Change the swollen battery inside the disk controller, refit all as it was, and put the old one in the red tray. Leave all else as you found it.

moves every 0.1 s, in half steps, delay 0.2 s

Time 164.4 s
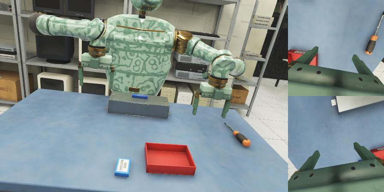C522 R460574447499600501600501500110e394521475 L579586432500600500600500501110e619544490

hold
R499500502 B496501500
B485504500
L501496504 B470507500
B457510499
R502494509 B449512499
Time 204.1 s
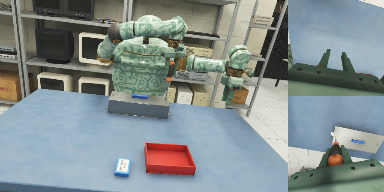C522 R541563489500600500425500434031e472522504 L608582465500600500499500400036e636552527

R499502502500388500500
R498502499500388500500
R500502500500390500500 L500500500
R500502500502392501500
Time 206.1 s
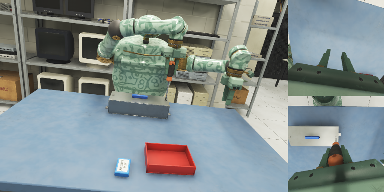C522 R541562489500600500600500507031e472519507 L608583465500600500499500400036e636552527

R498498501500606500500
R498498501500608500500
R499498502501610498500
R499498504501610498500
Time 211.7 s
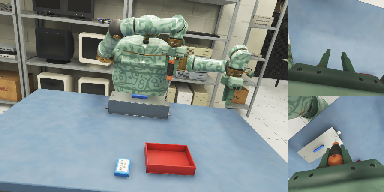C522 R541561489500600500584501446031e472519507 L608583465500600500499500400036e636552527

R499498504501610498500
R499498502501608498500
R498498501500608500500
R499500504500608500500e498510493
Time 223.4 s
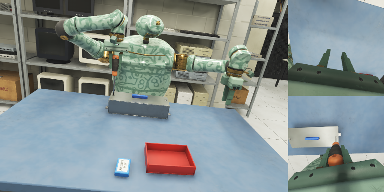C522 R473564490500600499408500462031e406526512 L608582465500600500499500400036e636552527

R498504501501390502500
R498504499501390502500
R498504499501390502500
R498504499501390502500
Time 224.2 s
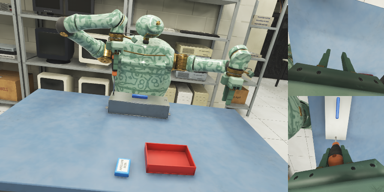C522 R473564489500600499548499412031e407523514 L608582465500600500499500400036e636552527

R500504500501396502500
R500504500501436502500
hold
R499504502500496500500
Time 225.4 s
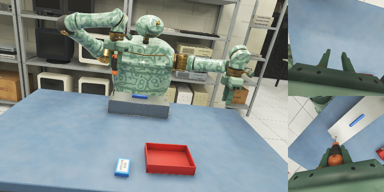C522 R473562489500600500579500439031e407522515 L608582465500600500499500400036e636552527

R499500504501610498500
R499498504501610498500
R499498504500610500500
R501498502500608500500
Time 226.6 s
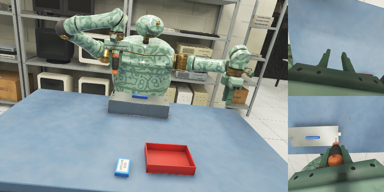C522 R474562490500600500401500512031e407527511 L608582465500600500499500400036e636552527

R502500501501608498500
R502500501501608498500
R502498501502608501500
R502498501502610501500
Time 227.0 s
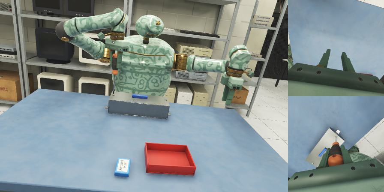C522 R474562490500600500442500582031e408530509 L608582465500600500499500400036e636552527

R501500498501610498500
R499500498501602498500
R500506500500562500500
R501510502500514500500
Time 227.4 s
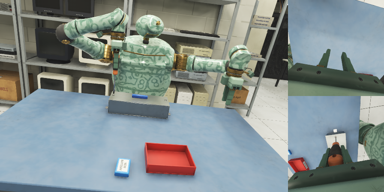C522 R474562490500600500511500599031e408533507 L608582465500600500499500400036e636552527

R499508502500456500500
R499502504500412500500
R499502504500394500500
R501502504499390502500
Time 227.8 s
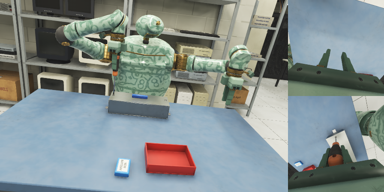C522 R474564490500600500506500600031e408533508 L608582465500600500499500400036e636552527

R499502504499390502500
R499502504500388500500
R497502503502388501500
R497502503500390500500
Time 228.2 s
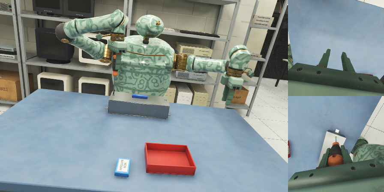C522 R474563490500600500430500571031e407529510 L608582465500600500499500400036e636552527

R498502501500390500500
R498502501501390502500
R498502501501390502500
R498502501499390502500
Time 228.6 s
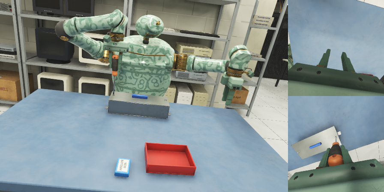C522 R473563490500600500401500485031e407527512 L608582465500600500499500400036e636552527

R498502501500388500500
R498502499502388501500
R498502499501390502500
R500502500499390502500
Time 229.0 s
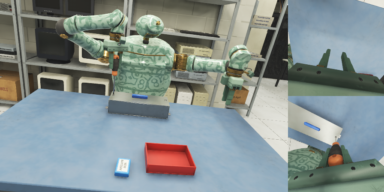C522 R473563490500600499436500423031e406525513 L608582465500600500499500400036e636552527

R499502502499388502500
R500502500502388501500
R500502500502390501500
R500502500499390502500
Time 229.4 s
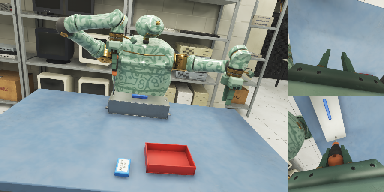C522 R473563489500600500525500403031e407523514 L608582465500600500499500400036e636552527

R500502500499390502500
R502502501501390502500
R502502501501390502500
R502502501500398500500
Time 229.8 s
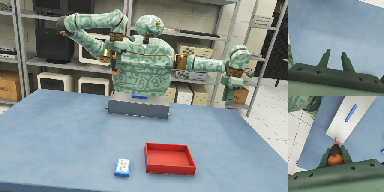C522 R473563489500600499588500453031e407522515 L608582465500600500499500400036e636552527

R499502502500436500500
R499502502500476500500
hold
hold
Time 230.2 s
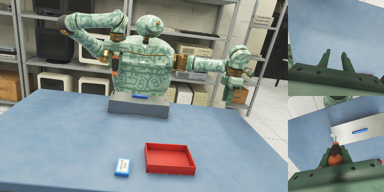C522 R474563489500600499600500501031e407521515 L608582465500600500499500400036e636552527

R498496501502516501500
R498488501502538501500
R498488501500568500500
R498494501500596500500
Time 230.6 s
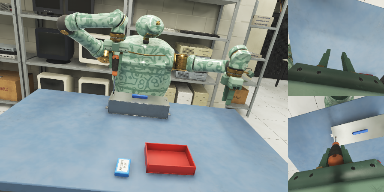C522 R474563489500600500600500492031e407521515 L608583465500600500499500400036e636552527

R498500501501606498500
R498500501501608498500
R499498504500610500500
R499498504500610500500
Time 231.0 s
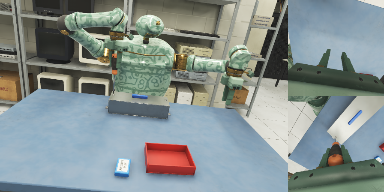C522 R473562489500600500570500429031e407522515 L608582465500600500499500400036e636552527

R499498504501608498500
R499498504501608498500
R501500504500610500500
R503500505500610500500
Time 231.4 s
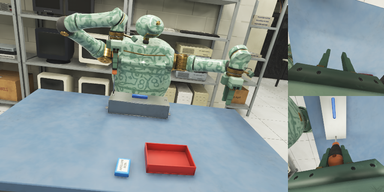C522 R473562490500600501484501401031e407524514 L608582465500600500499500400036e636552527

R501498504500608500500
R501498502500610500500
R501498502500608500500
R501500502501608498500
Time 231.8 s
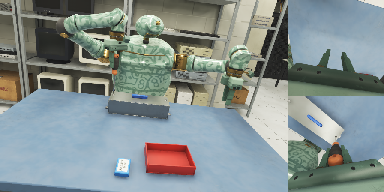C522 R473562490500600500416500446031e407525513 L608582465500600500499500400036e636552527

R501500502501610498500
R502498501500610500500
R504498501500610500500
R504498501500608500500
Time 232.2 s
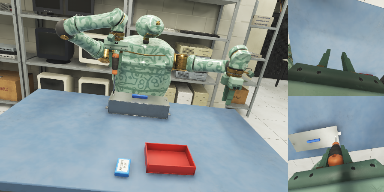C522 R474562490500600500404500527031e407527511 L608582465500600500499500400036e636552527

R502500501502608499500
R501500498501610498500
R501498498500610500500
R500500500500600500500
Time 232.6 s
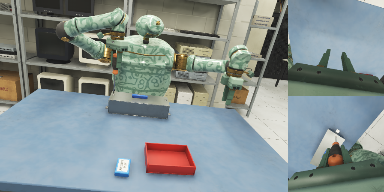C522 R474562490500600500446500584031e408530509 L608582465500600500499500400036e636552527

R500506500500562500500
R499512502500514500500
R499508502500458500500
R499502504500412500500
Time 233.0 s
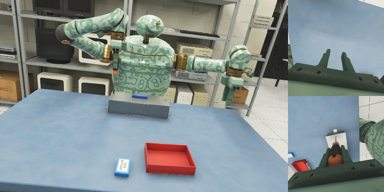C522 R474563490500600500500500600032e408532508 L608582465500600500499500400036e636552527

R499502504500392500500
R499502504499388502500
R499502504501388502500
R499502504502388501500
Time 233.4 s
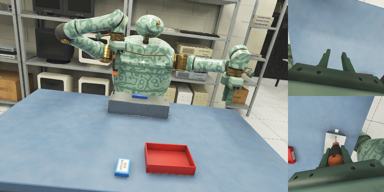C522 R474563490500600499433500574031e407530510 L608582465500600500499500400036e636552527

R497502503500390500500
R497502503500390500500
R498502501502388501500
R498502501501388502500
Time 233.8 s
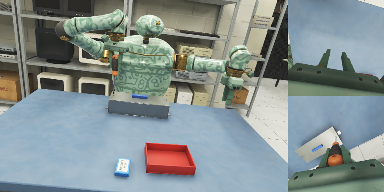C522 R474563490500600499400500500031e407527512 L608582465500600500499500400036e636552527

R498502501501390502500
R498502501502390501500
R498502501502388501500
R498502501502388501500
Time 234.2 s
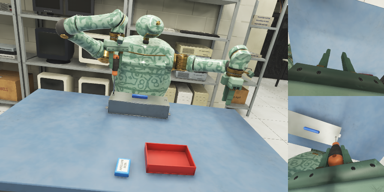C522 R473563490500600500425500434031e407525513 L608582465500600500499500400036e636552527

R498502499501390502500
R500502500499390502500
R500502500499388502500
R500502500499388502500
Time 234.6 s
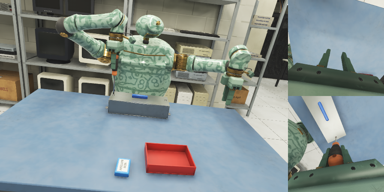C522 R473563489500600500499500400031e407523514 L608582465500600500499500400036e636552527

R500502500501390502500
R500502500501390502500
R500502500499388502500
R502502501499388502500
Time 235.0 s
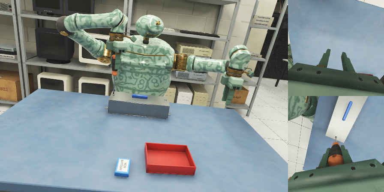C522 R473563489500600500580500441031e407522515 L608582465500600500499500400036e636552527

R502502501499390502500
R502502501499398502500
R501502502500436500500
R499502502500476500500
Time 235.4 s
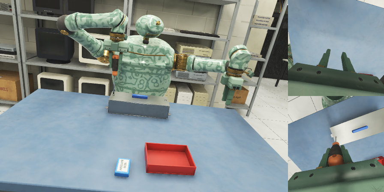C522 R474563489500600500600500509031e407521515 L608582465500600500499500400036e636552527

hold
hold
R500494500502516501500
R498488499502536501500
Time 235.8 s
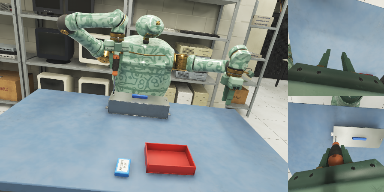C522 R474563489500600499596500528031e407521515 L608582465500600500499500400036e636552527

R498490501501568498500
R497496503499596498500
R497498503500606500500
R498498501502608501500
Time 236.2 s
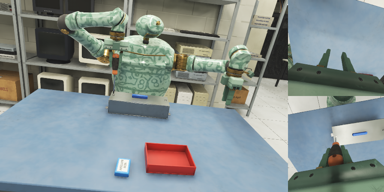C522 R474562489500600500599500489031e407521515 L608582465500600500499500400036e636552527

R499498502501608498500
R497500503499610498500
R497500503500610500500
R499498504500608500500
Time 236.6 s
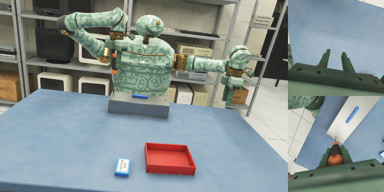C522 R473562489500600500550500413031e407522515 L608582465500600500499500400036e636552527

R501498504501608498500
R501498504501610498500
R501498504500610500500
R501500502500608500500
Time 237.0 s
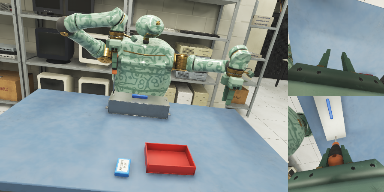C522 R473562490500600500480500402031e407524514 L608582465500600500499500400036e636552527

R501500502501610498500
R501498502501610498500
R501498502500608500500
R503500503502608501500
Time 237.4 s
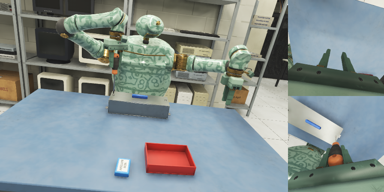C522 R473562490500600500413500450031e407526512 L608582465500600500499500400036e636552527

R503500503501610498500
R502498501501610498500
R500498500500610500500
R502498501502608501500
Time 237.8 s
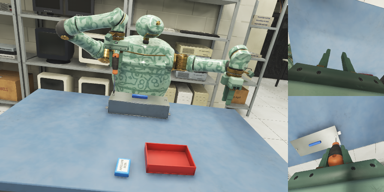C522 R474562490500600500405500531031e407528511 L608582465500600500499500400036e636552527

R502500499500608500500
R502500499500602500500
R502506501501564498500
R499512502501514498500
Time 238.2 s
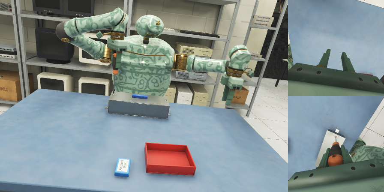C522 R474562490500600500458500591031e408530509 L608582465500600500499500400036e636552527

R498508501500456500500
R499502504500412500500
R499502504499394502500
R499502504499390502500
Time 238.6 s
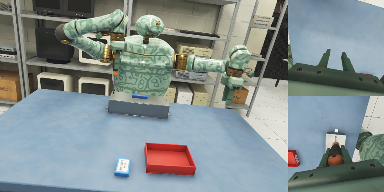C522 R474563490500600500453500588031e408530509 L608582465500600500499500400036e636552527

R497502503502388501500
R497502503502390501500
R497502503500390500500
R497502503500390500500
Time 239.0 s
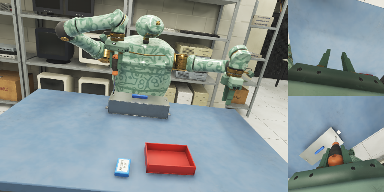C522 R474563490500600500401500514031e407528511 L608582465500600500499500400036e636552527

R498502501501390502500
R498502501501390502500
R498502499501390502500
R498502499502390501500
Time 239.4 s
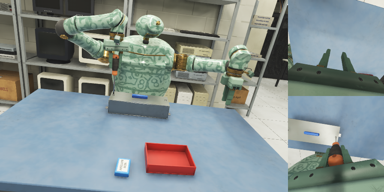C522 R473563490500600499423499436031e407525513 L608582465500600500499500400036e636552527

R498502499502388501500
R498502499499388502500
R500502500499390502500
R500502500501390502500
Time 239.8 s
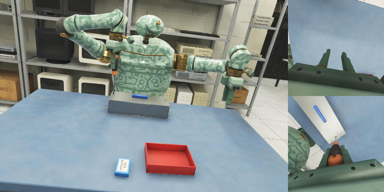C522 R473563490500600500496500400031e406524514 L608582465500600500499500400036e636552527

R500502500501390502500
R500502500499390502500
R500502500500390500500
R502502501501390502500
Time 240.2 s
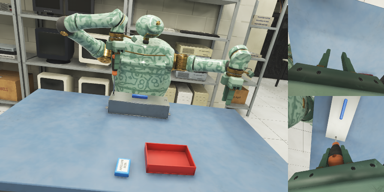C522 R473563489500600499571500430031e407522515 L608582465500600500499500400036e636552527

R502502501501390502500
R501502502499396502500
R499502502500436500500
hold
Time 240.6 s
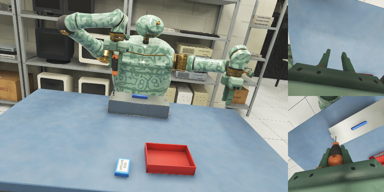C522 R474563489500600499600500504031e407521515 L608582465500600500499500400036e636552527

R500502500502496501500
hold
R499502502
R499502502500504500500
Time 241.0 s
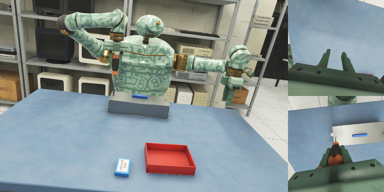C522 R474563489500600500599500514031e407521515 L608582465500600500499500400036e636552527

R499496502500516500500
R498490501502536501500
R498490501502568499500
R498494501501594498500
